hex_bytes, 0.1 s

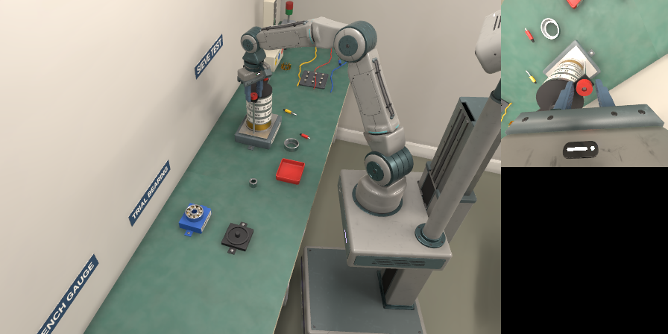R 6 893 1241, 0 100 1, -81 0 -59, 39. Base. Camera 1927, 0 71 70, 100 1 0

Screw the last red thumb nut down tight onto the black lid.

8008008008037FD760FFD800800800
